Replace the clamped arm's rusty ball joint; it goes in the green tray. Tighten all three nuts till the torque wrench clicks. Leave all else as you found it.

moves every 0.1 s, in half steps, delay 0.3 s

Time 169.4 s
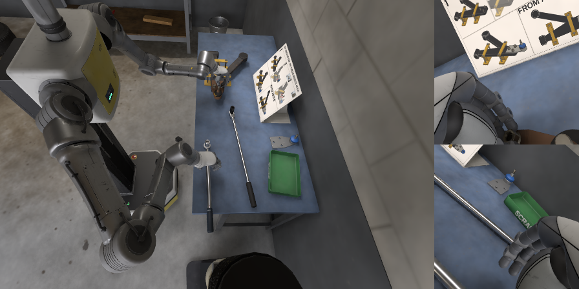C560 R503723351500600500597500526043t514521634i525581635m507580636r489581631e455646262 L522735495500600498424499435008t517460633i525434634m506438634r489454560e419709492

L501498501501380501500t501478491
L500496503501380501500t501478491
L502494507503380500500t501478491e616436400
L500496506503388503500t501479491m500508496e616420392
L499498499503428503500t501478491i499505498m500507496
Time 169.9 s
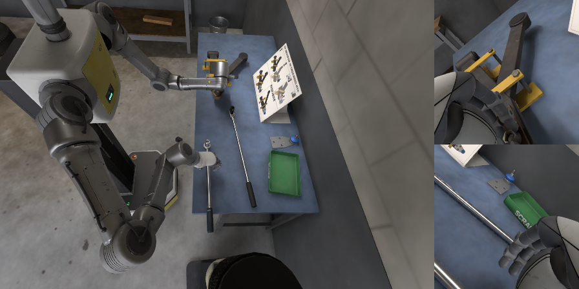C560 R503723351500600500597500526043t514521634i525581635m507580636r489581631e455646262 L523735495501600499517498402008t517461633i526435634m507438634r489454560e441705466

Lt501478492e537466472
L496498504501494501500t501480492i498508497
Lt501478491m499509496
Lt501477491
Lt501483494i499506498m499507497
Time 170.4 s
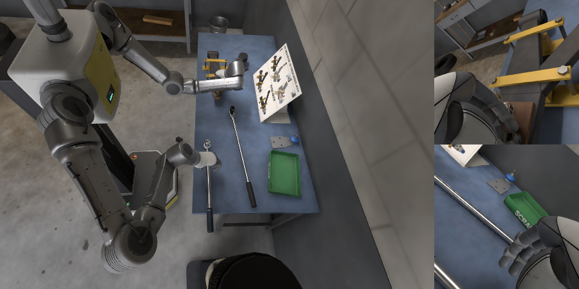C560 R503723351500600500597500526043t514521634i525581635m507580636r489581631e455646262 L523735494500600499565500424009t517461633i526434634m507438634r489454560e456694451

Lt500494498i500502499m500502499
L496498504501504499500t500501500i501500500m501500500
L497498503500512500500i500499500m501499500e490510510
L497498503500526500500t500500499m501498500e478522523
L497498503500560500500t500500499i499499500m500498500e447544533
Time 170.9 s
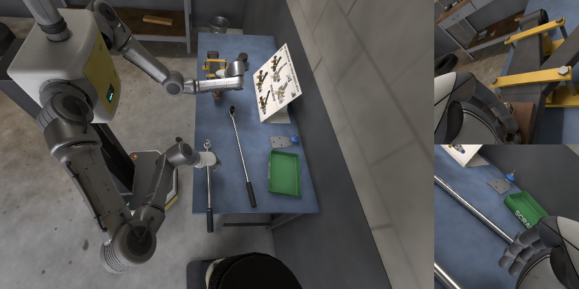C560 R503723351500600501597500526043t514521634i525581635m507580636r489581631e455646262 L523735495500600500564500423010t516463633i526434634m506438634r489454560e456694451

L497498503499594499500t500502500i500497500m500497500
L494500503499614499500m500497500
L496500502499618499500t500502500i500499500e398554558
L496498502501618499500i500501500e401542594
L497498503500618497500t500502500m500498500r500501502e405524630
